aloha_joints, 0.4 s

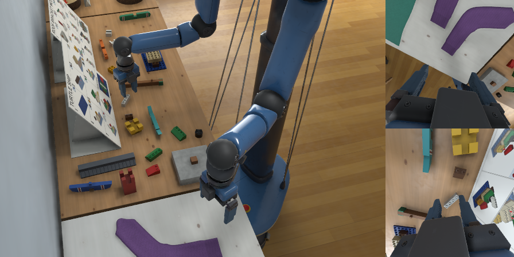R joints 19 -3 93 0 -90 -109, 398 -322 98, 0 0 -100, 100 1 0, 41. L joints 22 23 90 0 -112 -22, 529 397 260, 0 0 -100, 0 -100 0, 94. Torso joints 817. Base. Camera 987 863 1258, -42 -54 -73, -80 60 2
[0.381, 0.396, 1.562, 0.001, -1.959, -0.380, 1.00, 0.330, -0.054, 1.630, -0.002, -1.578, -1.910, 0.44, 0.817, 0.000, 0.000, 0.000]

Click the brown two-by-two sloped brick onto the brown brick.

[0.373, 0.386, 1.587, -0.003, -1.969, -0.374, 1.00, 0.345, -0.057, 1.632, 0.004, -1.574, -1.924, 0.44, 0.817, 0.013, 0.023, 0.054]
